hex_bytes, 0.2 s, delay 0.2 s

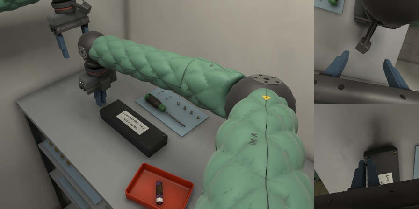R -166 619 697, 0 100 0, 70 0 71, 6. L -239 470 778, 15 98 -14, -69 0 -72, 74. Base. Camera 698, 2 67 74, 100 -4 0

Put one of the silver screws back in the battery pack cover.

7F380C83C800800800FF980080080080080080052D800800800
